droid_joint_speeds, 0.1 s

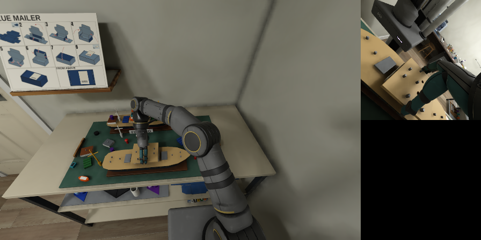R joints -15 49 34 61 3 102 -138, 385 280 111, -2 7 -100, -100 -1 2, 81, tips 14 -16 101, 17 91 103, 3 91 105. Torso joints 468. Base. Head -5 44. Camera 22 153 645, 72 -6 -69, -8 -100 0

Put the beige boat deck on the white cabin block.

[0.01, 0.01, -0.01, 0.04, -0.01, -0.05, -0.02, 0.02, 0.000, 0.000, 0.000, 0.000, 0.000, 0.000, 0.000, 0.000, 0.000, 0.000, 0.000, 0.000, 0.00, 0.00, 0.00]
